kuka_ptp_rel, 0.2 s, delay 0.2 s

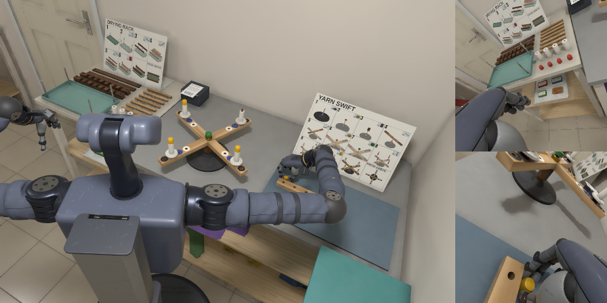R joints 72 90 -85 82 129 -63 -76, 434 -524 28, 0 0 -100, 58 81 0, 14, tips 15 31 124, 25 59 126, 6 61 125, -10 40 64, -21 39 58. L joints 80 98 -49 132 90 -82 37, 380 372 242, 0 0 -100, -100 0 0, 96, tips 15 12 123, 21 -106 124, 4 -106 125, -13 -107 122, -28 -104 102. Torso joints 617. Base. Camera -444 -218 1009, 72 -4 -69, 1 -100 7

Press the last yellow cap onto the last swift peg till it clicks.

R: PTP_REL {A1 1.01, A2 0.30, A3 1.46, A4 0.52, A5 -1.13, A6 -1.79, A7 1.88}
R: GRIP(0.0)
R: SET_ring({ring_x 0.0, ring_y 0.0, ring_z -0.9})
R: SET_little({little_x -0.6, little_y 0.0, little_z -1.6})
